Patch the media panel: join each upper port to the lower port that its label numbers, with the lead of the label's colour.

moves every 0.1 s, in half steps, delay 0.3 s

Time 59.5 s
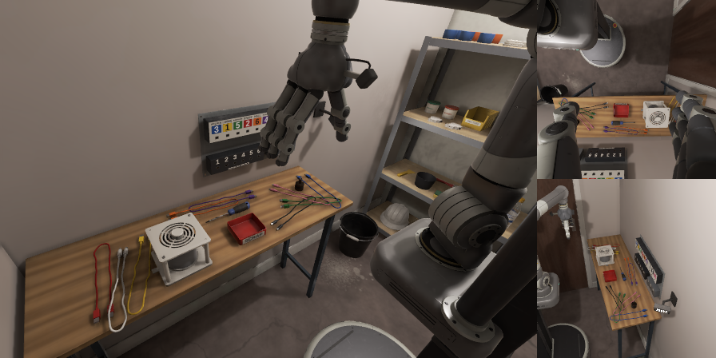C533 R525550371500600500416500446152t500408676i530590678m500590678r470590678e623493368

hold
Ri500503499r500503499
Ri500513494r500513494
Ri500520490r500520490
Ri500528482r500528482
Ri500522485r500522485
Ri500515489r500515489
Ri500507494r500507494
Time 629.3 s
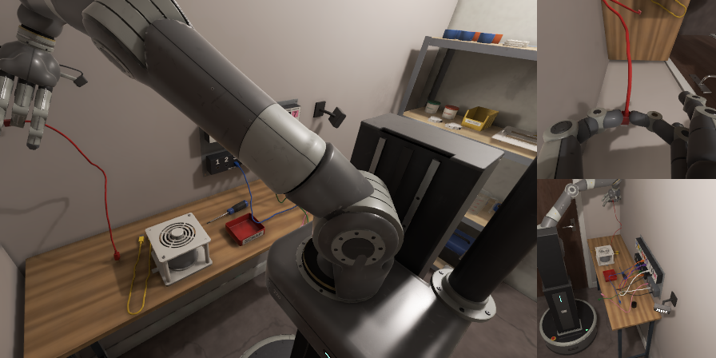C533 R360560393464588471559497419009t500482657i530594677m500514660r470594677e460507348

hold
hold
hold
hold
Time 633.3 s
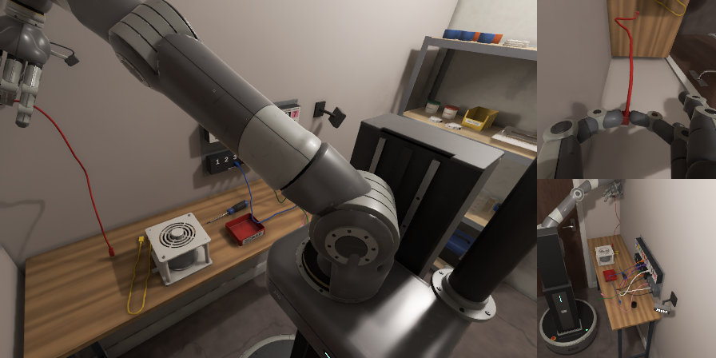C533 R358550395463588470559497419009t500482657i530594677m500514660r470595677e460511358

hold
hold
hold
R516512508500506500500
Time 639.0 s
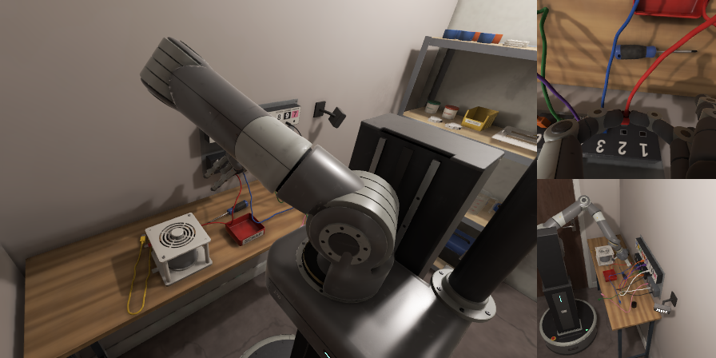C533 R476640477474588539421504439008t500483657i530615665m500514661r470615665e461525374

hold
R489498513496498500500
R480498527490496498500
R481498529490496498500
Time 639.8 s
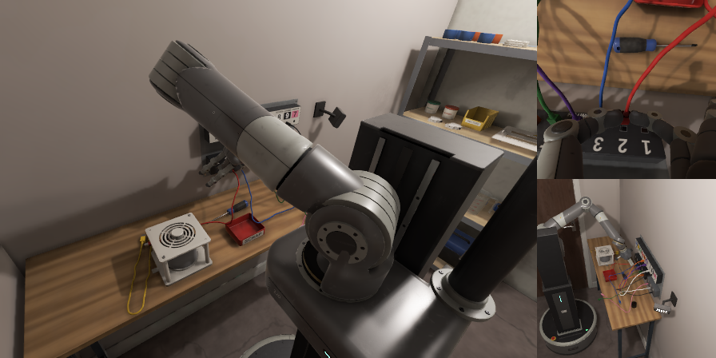C533 R472640482474591533423501437008t500483657i530626656m500514661r470626656e463526378

R491500512
hold
hold
hold
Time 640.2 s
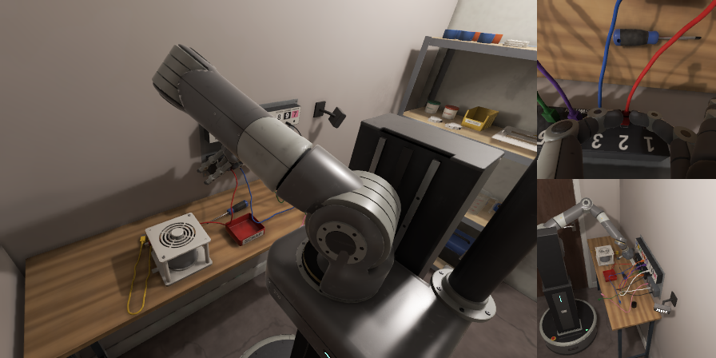C533 R470640485474591533423501437008t500483657i530626656m500514661r470626656e464528380

R495500502
hold
hold
R493500506501498498500
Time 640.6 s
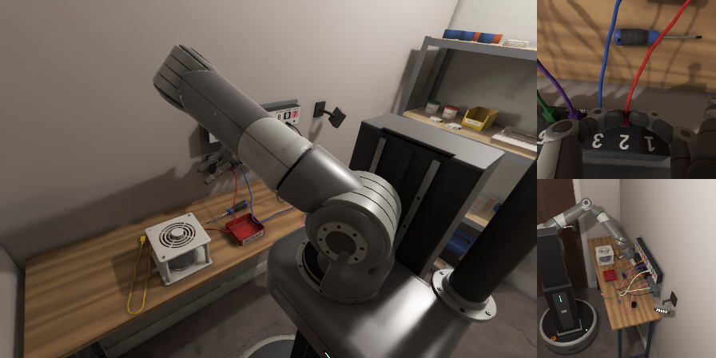C533 R470640486474591533423501437008t500483657i530626656m500514661r470626656e464528380

R490502509
R490504511503500499500
R489504513503500497500r500501499
R486506514
R483506517503500499500
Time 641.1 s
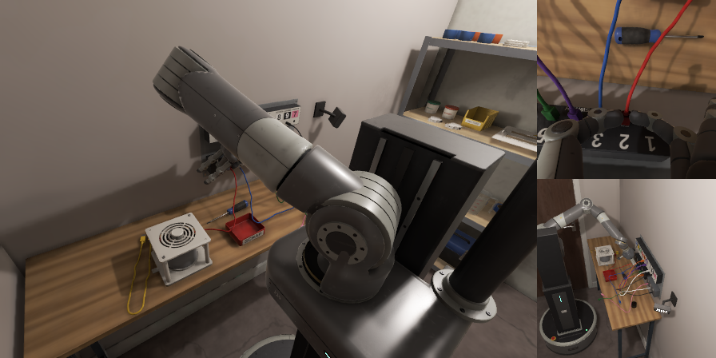C533 R470640486475591534423502436008t500483657i530626656m500514661r470626656e464528380

R480506518503498499500
hold
hold
R489502507t500509495m500485493
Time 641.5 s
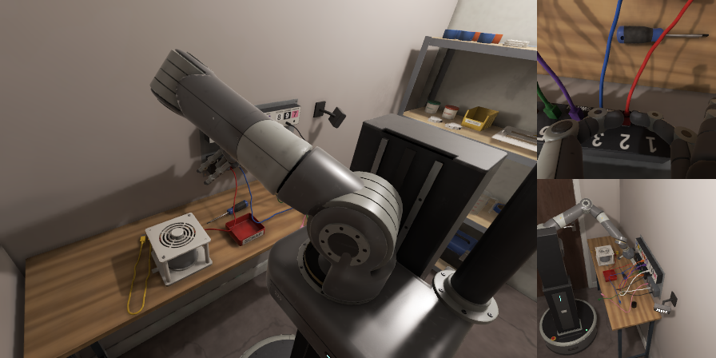C533 R469640487477591536422505437008t500484656i530626656m500515661r470626655e462530380

R496500500t500504498m500493498
R496500499t500500499m500500501
Rt500498500m500502500
R497504503t500497500m500503500
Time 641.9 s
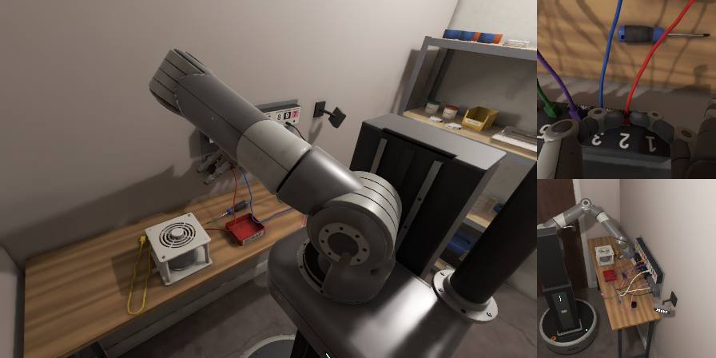C533 R469640487477590536423506437008t500484656i530626656m500515661r470626655e462530379

R497506503t500497500m500504500
R501504496m500503500
R506504489501500503500t500497501
R509504488
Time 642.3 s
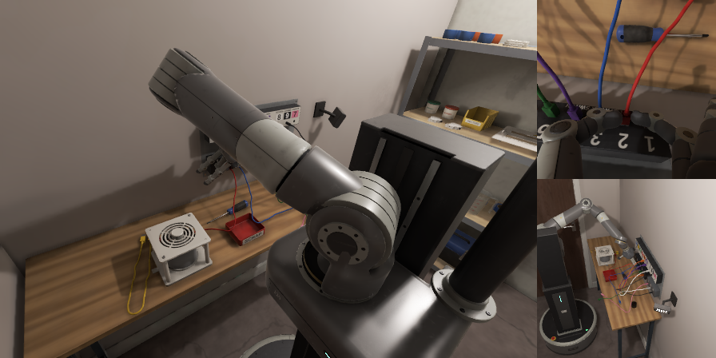C533 R469640487477590536423505436012t500482655i530626656m500517661r470626655e462529379

R509502488t500498500
R505502493t500499500
Rt500500501i500499501m500500499r500499501
hold
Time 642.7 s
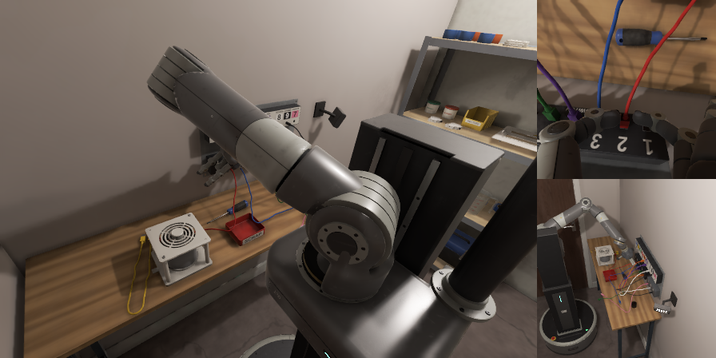C533 R470641485476590536423505436017t500479656i530626656m500520661r470626655e462528378

Rt500500502
Rt500503502i500499501m500495500r500499501
Rt500504501
Rt500505501m500495500
Rt500505500m500496500
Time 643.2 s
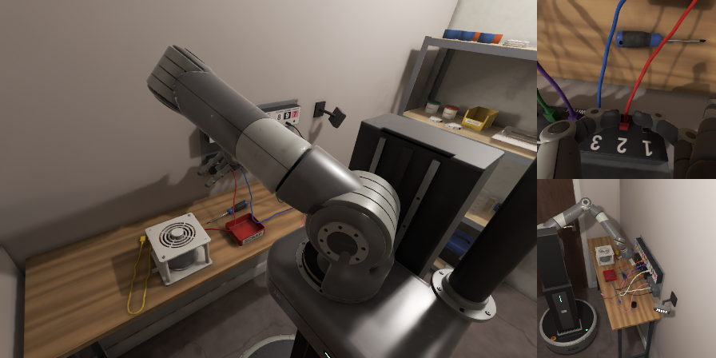C533 R470641484476590536423505436017t500479657i530625656m500519660r470626656e462528378

Rt500500499m500499499
Rt500504497i500498502m500492496r500497503
Rt500509495i500495505m500486492r500493506
Rt500512493i500491508m500482489r500493506
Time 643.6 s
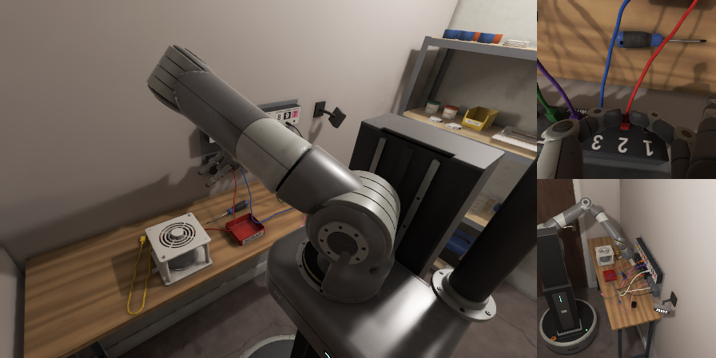C533 R471641484476590536423505436008t500482659i530625657m500514660r470625657e462528378

Rt500510495i500491507m500486492r500492506
Rt500501501i500505496m500504503r500505495
Rm500505503r500507494
Rt500501501i500505495m500506503r500506495
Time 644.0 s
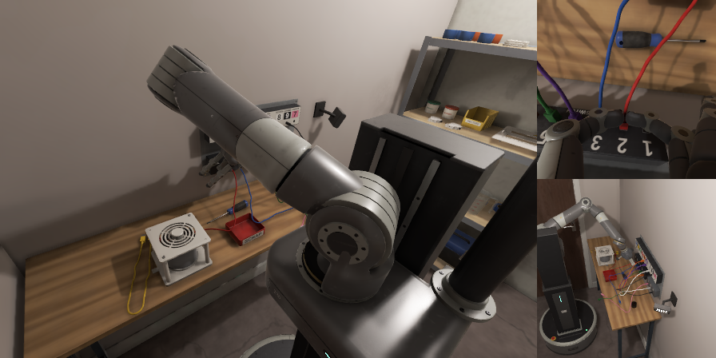C533 R471641484476590536423505436001t500484657i530619662m500509658r470619662e462528378

Ri500504496r500505496
Ri500505495
Rt500501500i500507494
Ri500506494
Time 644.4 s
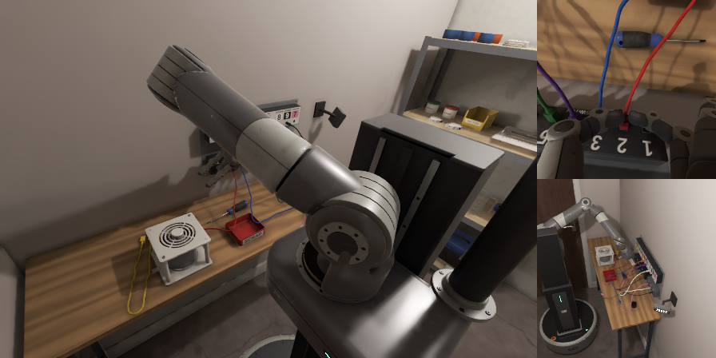C533 R471641484476590536423505436005t500485658i530621661m500513661r470624658e462528378

Ri500504496
hold
hold
hold
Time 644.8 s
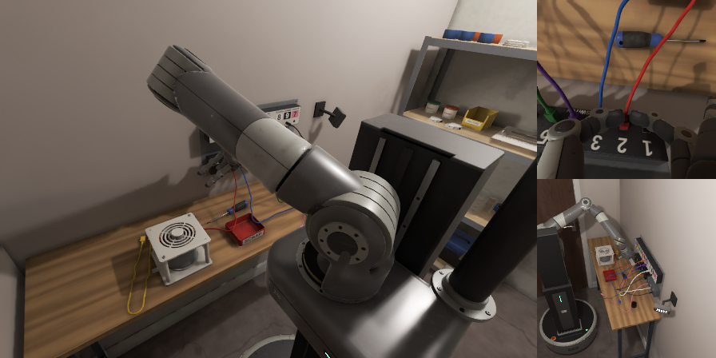C533 R471641484476590536423505436006t500485658i530625656m500515661r470627655e462528378

hold
R497500503503498497500
R493500508505498493500
R490502509505500493500
R490502511506500496500
R486502514
